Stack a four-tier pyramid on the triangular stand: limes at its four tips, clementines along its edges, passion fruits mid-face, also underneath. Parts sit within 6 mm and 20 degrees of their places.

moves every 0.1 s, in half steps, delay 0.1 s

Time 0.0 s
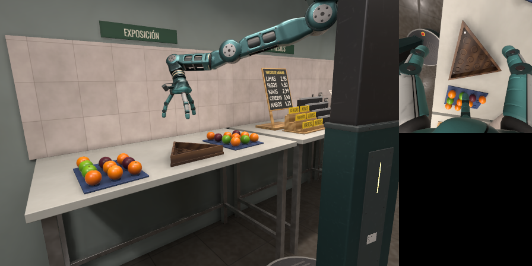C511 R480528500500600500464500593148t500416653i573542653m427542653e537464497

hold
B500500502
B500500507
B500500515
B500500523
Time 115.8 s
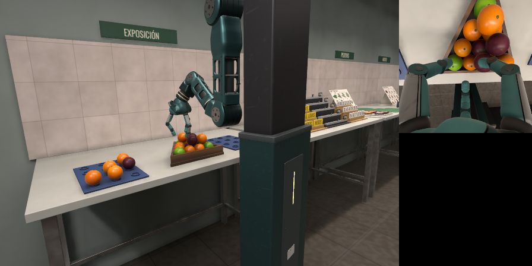C511 R477550502501599513600498509058t500462652i533519652m468519652e524524446

R411510451492500501500
R413518450492502501500
R415522450494502501500
R413524450494500503500
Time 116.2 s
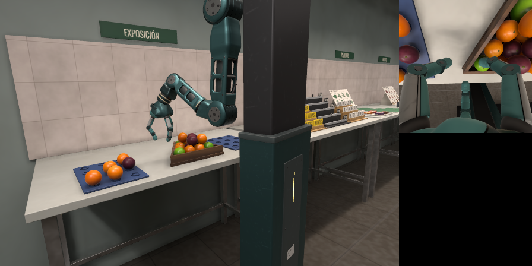C511 R457552491501600508600498508060t500461652i533519652m467519652e521524450

R413524450492500503500
R415526452492500503500
R415526452492500503500
R420524454494500501500
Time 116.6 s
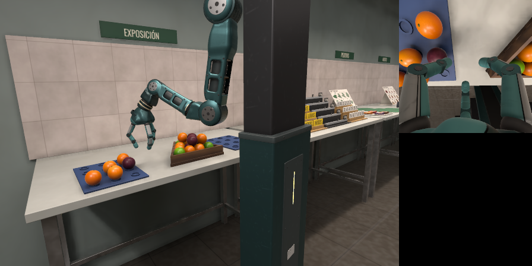C511 R439558480501600503600499508061t500461652i533519652m467519652e513523453

R431520460496500500500
R450516472
R470512484
R487506492
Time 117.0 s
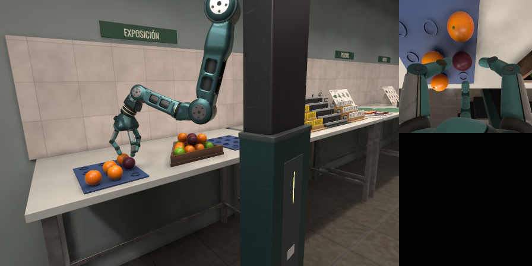C511 R425562472501600500600499508061t500461652i533519652m467519652e504521454

hold
hold
hold
hold
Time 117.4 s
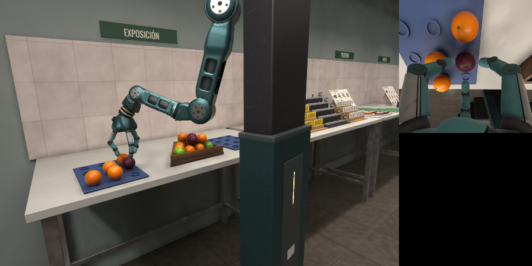C511 R424563471500600500600500508061t500461652i533519652m467519652e503521454

R500514500
R500528500t500502500i498499500m502499500
R500532500t500501500i497498500
R500530500t500505499i493496498m507496498
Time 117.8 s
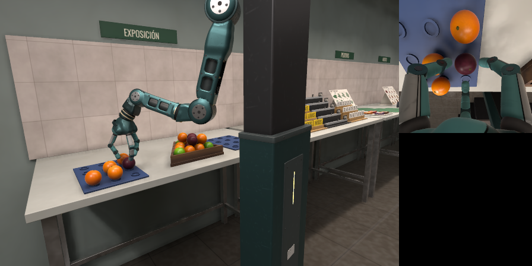C511 R424567471501600500600499508059t500462652i533519652m467519652e503521454

R500524500t500503500i497498500m503498500
R500514500t500503501i497498501m503498501
R500506500t500503501i498499501m502499501
Rt500504500i501501500m500500501
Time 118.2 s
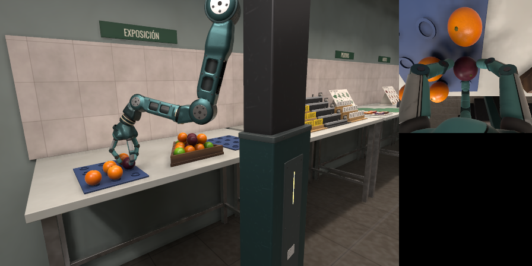C511 R424571471500600500600500508050t500466652i529517653m471517652e504521454

Rt500505500m499501500
Rt500502499i496498499m503498499
Rt500504498i491495497m509495497
Rt500508497i487493496m513493496
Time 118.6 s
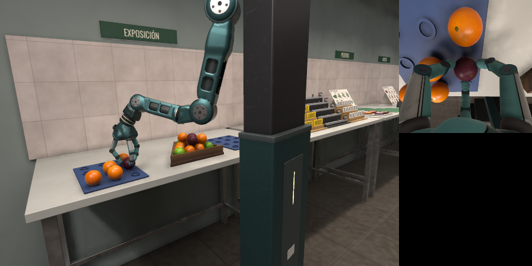C511 R424571471500600500600500508049t500468652i529517652m471516652e504522454

R502498502
R505488505
R514476512
R534464530502504498500
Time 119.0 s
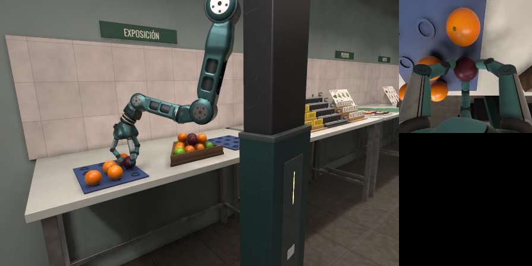C511 R425569472500600500600500508046t500469652i527516652m473516652e504522454

R554456548505506493500
R570456558509506489500
R576458563508506487500
R579464567510508485500
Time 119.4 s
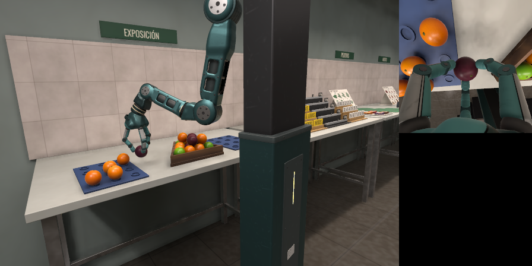C511 R438560483506600505600494504045t500469652i527516652m473515652e508522454

R579468569512508484500
R579474569510508485500
R579478571510510485500
R582488572510508485500
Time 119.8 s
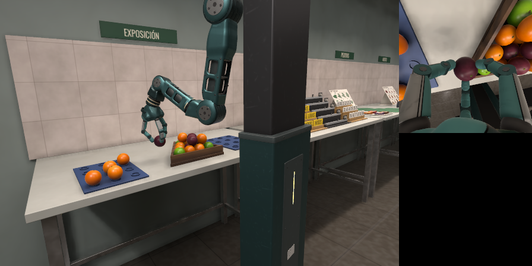C511 R455554498516598511599484497045t500469652i527516652m473515652e511523456

R581498571510508485500
R572508562509506489500
R557516549
R538520534502500498500
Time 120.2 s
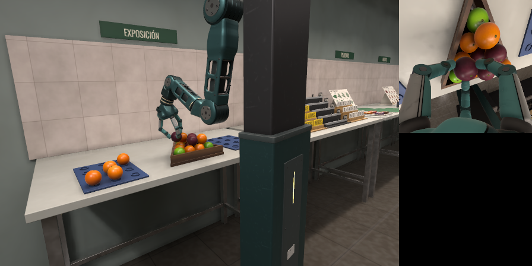C511 R472554512525596516597476491045t500469652i527516652m473515652e514523457

R525520519
R511516511
R505510505t500505498i492496497m508495497
R502506502t500502499i497499499m503498499
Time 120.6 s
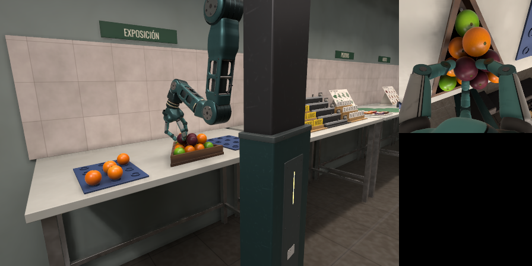C511 R476558516525595516597476491045t500469652i527516652m473515652e516523457

Rt500499500i501500500m499500500
Rt500499500i501501500m499501500
Rt500498500i501501500m499501500
Rt500498500i501501500m499501500
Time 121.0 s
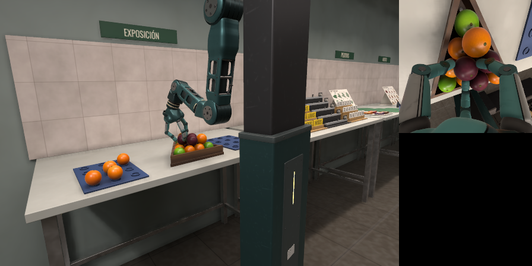C511 R477558517526595516597476491049t500468652i529517652m472516652e516523457

hold
hold
hold
R495486495
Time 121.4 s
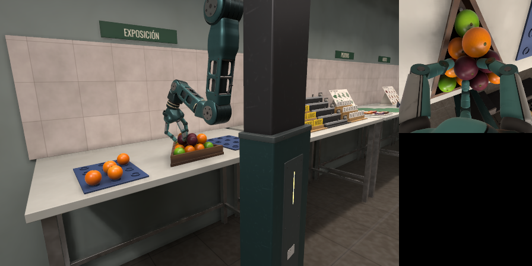C511 R477558517526595516597476491051t500466652i530517652m471517652e516523457

R488472487t500498500i502501500m498501500
R470462467500498500500t500496500i503502500m496502500
R451460446498496502500
R437468429495492505500i502501500
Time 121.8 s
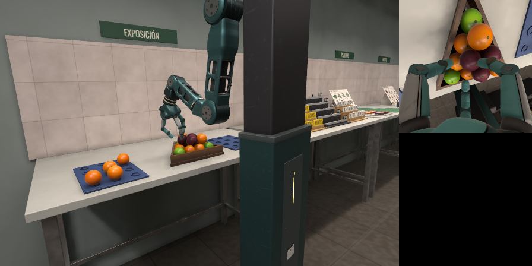C511 R472552511525595517597476492057t500463652i532518652m468518652e515523457

R430480422493488507500
R427494418493486507500
R427502416491488507500
R429508418491488509500
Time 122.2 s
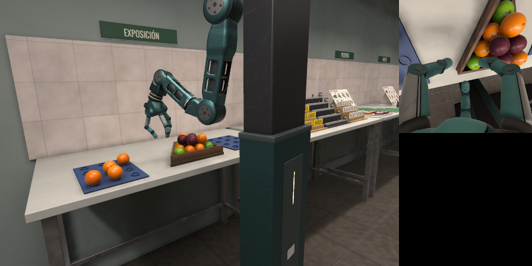C511 R457549494519597515598480502059t500462652i533519652m467519652e511523456

R429512418491486509500
R427516418491486509500
R428520420491486509500
R430522420491486509500
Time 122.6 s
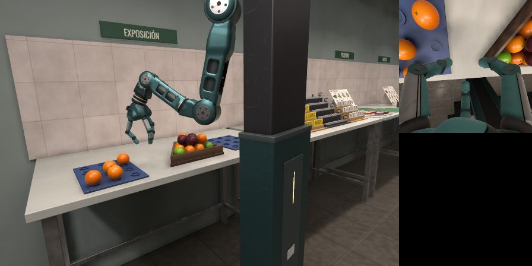C511 R441551476512599510598486513060t500462652i533519652m467519652e507522454

R430522420491488509500
R428522420491488509500
R428522420493486509500
R428524420493486509500
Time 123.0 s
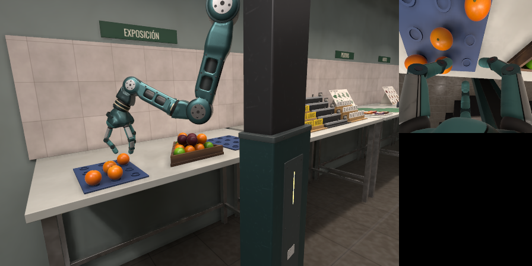C511 R425556458506600505597493523060t500462652i533519652m467519652e501521451

R428522420491486509500
R432518424493490507500
R437516431495494505500
R454514451497496504500
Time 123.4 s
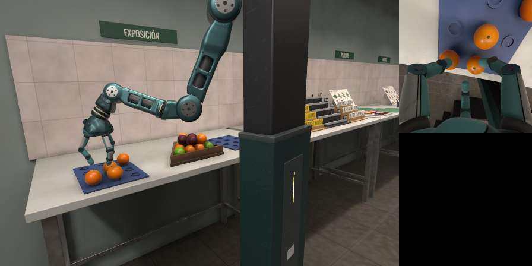C511 R410561440501600501595498532060t500462652i533519652m467519652e492518447

R472510471
R486504488
hold
R500500502
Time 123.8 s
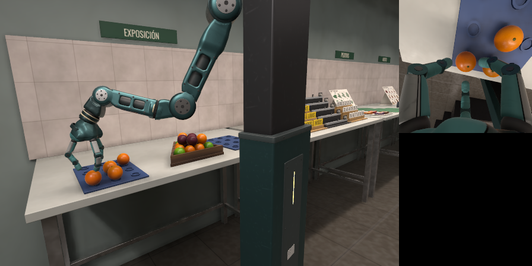C511 R404563434500600500594500533060t500462652i533519652m467519652e486515445

hold
hold
hold
R500514500
R502528500t500501500i498499500m502499500
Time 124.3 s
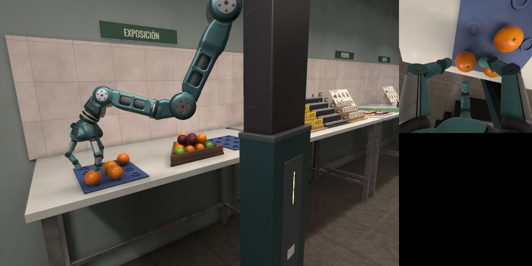C511 R404563434500600500594500533060t500462652i533519652m467519652e486515445

R502534500i497498499m503498499
R500532500t500505499i492496498m508496498
R500524500t500503500i497498500m503498500
R500514500t500503501i498499501m503499501
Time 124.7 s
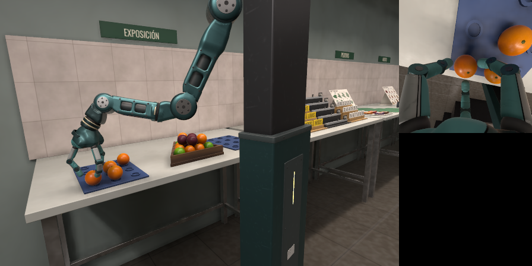C511 R404569434500600500594500533053t500464652i530517651m470517651e487516445

Rt500503501i502501501m498501501
Rt500504501
R500502500t500505500
Rt500502499i498499499m503498499
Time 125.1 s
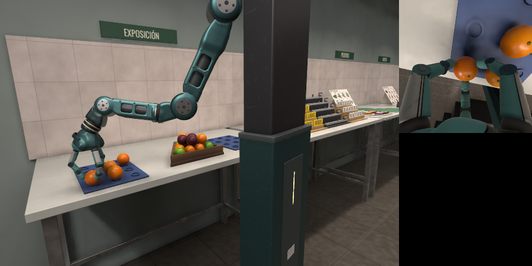C511 R404571434500600500594500533050t500468653i529517652m470517652e487516445

Rt500504498i493496498m507496498
Rt500507497i489494497m511493497
Rt500508497
hold
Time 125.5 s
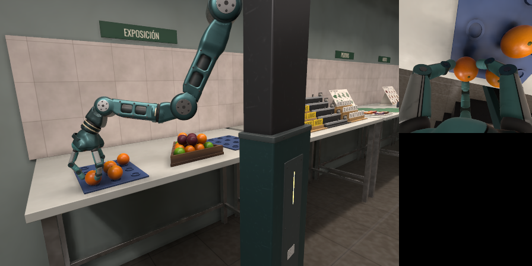C511 R404571434500600500594500533047t500469652i528516652m472516652e487516445

R500492502m510494497
R502478502t500507498
R509456509i491494497
R525436523502502498500
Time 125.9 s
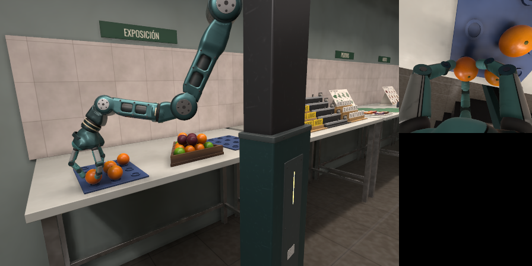C511 R405569435500600500594500533046t500470652i528516652m472516652e487516445

R543430541506506497500
R561442555507508495500
R573456566509510495500
R577468571509512493500
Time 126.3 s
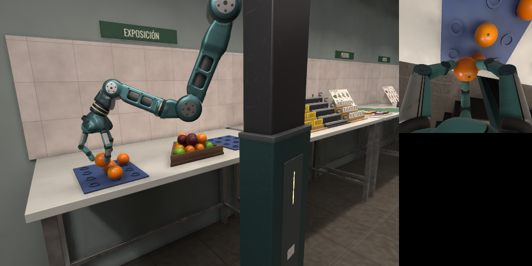C511 R413556443501600503596498529046t500470652i528516652m472516652e492518447

R580476573509512493500
R582484574509512493500
R582490574509512493500
R582494574511510493500
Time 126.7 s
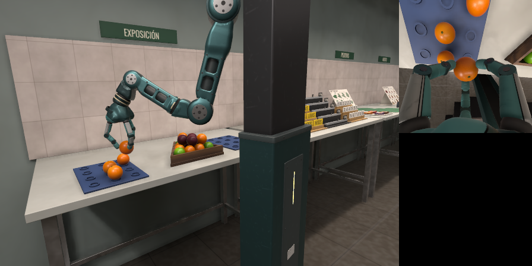C511 R431550458505599509598493520046t500470652i528516652m472516652e503521450

R582498576511510495500i491493497m510493496
R582500574509512495500i491493496m510493496
R582504574509512493500i491493496m509493496
R582508574511512493500i491493497m509493497
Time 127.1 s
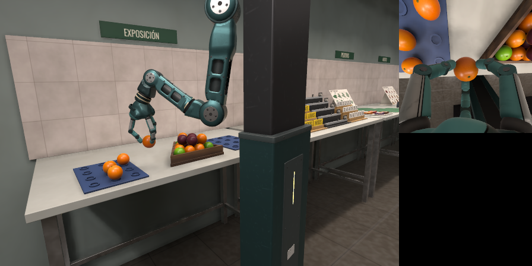C511 R448549475510598515599488511046t500470652i527516652m472516652e515523451

R580512573509510493500i491493497m509493497
R580516573509510495500i491493497m509493496
R573520568507508495500i491493497m509493496
R562522559i491493496m509493496
